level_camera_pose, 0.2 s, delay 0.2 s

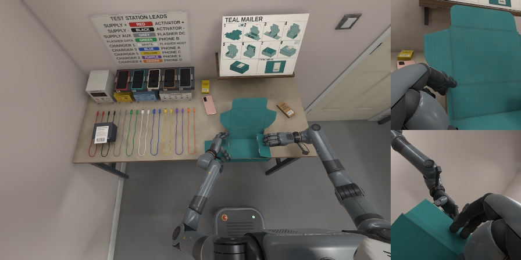R 396 1042 367, -71 71 -1, -71 -71 -3, 49, tips 17 15 124, 26 78 125, 6 81 125, -15 79 121. L 156 1050 371, 70 69 18, 7 18 -98, 96, tips 16 37 106, 29 -109 122, 6 -110 124, -19 -113 119. Base. Camera 1940, -3 91 41, 100 3 0
R599760342429571499429429497049t500500500i500500500m500500500r500500500 L539762343570569518507518402096t500500500i500500500m500500500r500500500 B500500500

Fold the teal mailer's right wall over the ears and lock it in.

R599761342430571499429430497048m500498500 L541764342569570518507518402096t501500500
